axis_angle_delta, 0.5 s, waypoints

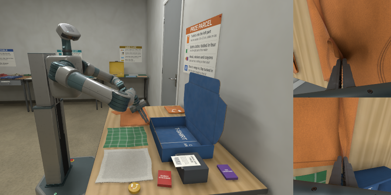R 629 -101 792, 48 0 -88, 88 0 48, 5. L 547 210 796, 48 0 -88, -88 0 -48, 4. Base. Camera 463 -1284 1302, 13 96 -26, 99 -13 1

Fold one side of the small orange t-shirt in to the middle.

right position: -0.1 0.0 -0.2; rotation: 0.09 -1.00 -0.01 1.0; gripper: 0.7
left position: -0.3 0.0 -0.7; rotation: 0.16 -0.99 0.06 1.0; gripper: 0.7
base: 0.0 0.0 0.0
